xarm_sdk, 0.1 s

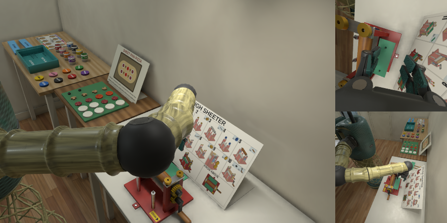R 720 -175 174, -19 -5 -98, 96 22 -19, 62. Base. Camera 341 -882 913, 36 73 -58, 91 -42 3
arm.set_servo_cartesian([719.7, -175.4, 173.6, -168.9, 0.2, 102.8])
arm.set_gripper_position(471)
base.move(0.0, 0.0, 0.0)

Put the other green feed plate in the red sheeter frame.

arm.set_servo_cartesian([724.9, -122.4, 167.5, -170.6, 0.3, 101.4])
arm.set_gripper_position(498)
base.move(0.0, 0.1, 0.0)
